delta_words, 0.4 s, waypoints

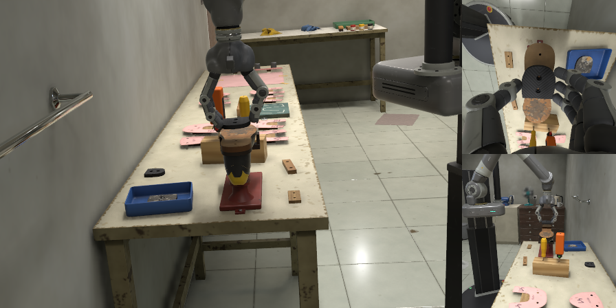R -15 300 1365, 0 100 0, -100 0 5, 65, tips 0 -46 176, 30 36 177, 0 42 178, -30 41 178. Base. Camera 518, -2 28 96, 100 8 0

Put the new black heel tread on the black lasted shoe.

R left 2 down 20 near 37 ccw 1 tipleft 1 close 15t500506499i500500500m500495499r500495499 B500500500
